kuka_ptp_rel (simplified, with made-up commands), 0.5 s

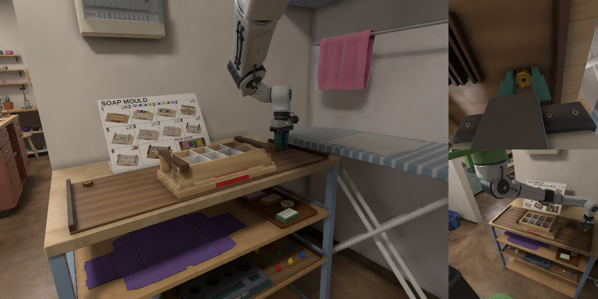R joints 20 59 71 38 -56 -76 -59, 767 -425 863, 1 0 -100, 4 -100 0, 30. Torso joints 568. Base. Camera -55 347 1162, 83 -49 -26, -52 -86 -5

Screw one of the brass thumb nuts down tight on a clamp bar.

PTP_REL {A1 -15.52, A2 -2.32, A3 4.93, A4 25.77, A5 1.99, A6 -10.51, A7 -28.58}
GRIP(15.5)
SET_torso({t1 1.0})
